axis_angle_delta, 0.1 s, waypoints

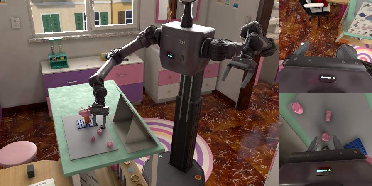R 547 -244 63, 24 15 -96, 53 -85 0, 49. L 258 416 467, 56 -11 -82, -34 -94 -10, 110. Base. Camera 1404 782 961, -69 -57 -45, -64 76 2

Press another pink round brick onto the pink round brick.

right position: -0.1 0.0 -1.0; rotation: 0.11 0.02 -0.99 0.8
left position: 0.0 -0.2 -0.2; rotation: 0.41 -0.05 -0.91 0.8
base: 0.0 0.0 0.0
